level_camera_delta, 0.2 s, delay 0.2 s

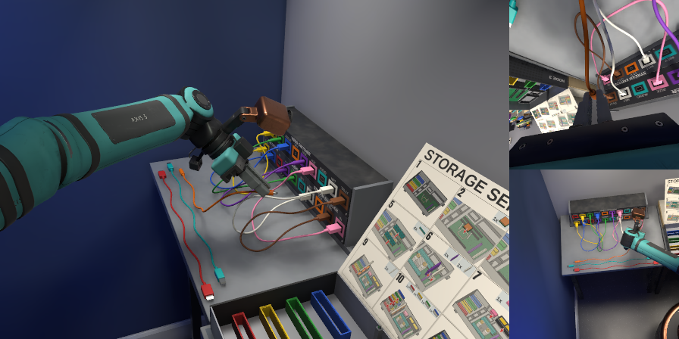R 29 478 787, 70 71 -10, 14 1 99, 10. Camera 641, 1 48 88, 100 -2 0

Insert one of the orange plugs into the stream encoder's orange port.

R540492554501460500490
